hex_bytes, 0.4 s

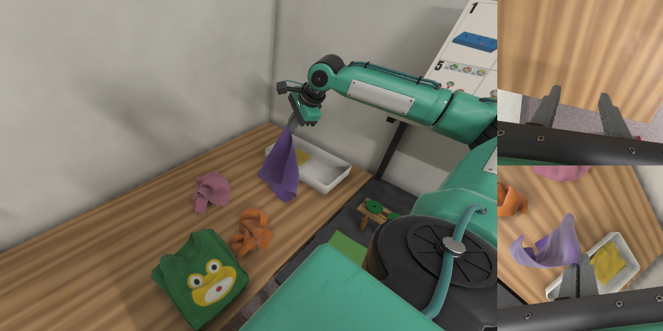R 130 390 645, -28 92 28, -25 -35 90, 2. L -586 504 69, 0 100 0, 74 0 -67, 50. Base. Head -43 40. Camera 1442, 0 65 76, 100 0 0

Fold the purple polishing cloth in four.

9CF90366891D7635FBFCE80D80A7F08009587EC8B9800800800800800
